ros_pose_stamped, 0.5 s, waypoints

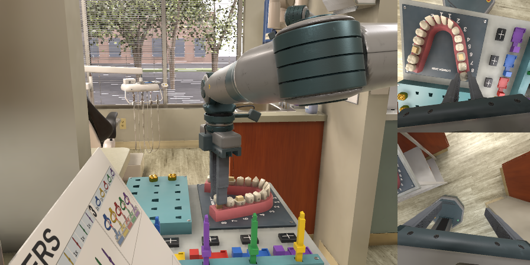R 477 -213 228, 0 0 -100, 0 -100 0, 128. L 527 366 32, 0 -1 -100, -73 68 0, 22. Base. Camera 246 1055 374, 42 -87 -24, -90 -44 0
right_pose: {position: {x: 0.4765, y: -0.2126, z: 0.2279}, orientation: {x: 1.000, y: 0.000, z: -0.001, w: 0.000}}
right_gripper: {position: 0.1280}
left_pose: {position: {x: 0.5266, y: 0.3658, z: 0.0320}, orientation: {x: 0.401, y: -0.916, z: 0.002, w: 0.003}}
left_gripper: {position: 0.0221}
base: {forward: 0.0000, left: 0.0000, turn_left: 0.000}

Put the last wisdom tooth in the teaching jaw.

right_pose: {position: {x: 0.4766, y: -0.2125, z: 0.2279}, orientation: {x: 1.000, y: 0.000, z: 0.000, w: 0.000}}
left_pose: {position: {x: 0.5258, y: 0.3659, z: 0.0172}, orientation: {x: 0.401, y: -0.916, z: 0.002, w: 0.002}}
left_gripper: {position: 0.0157}
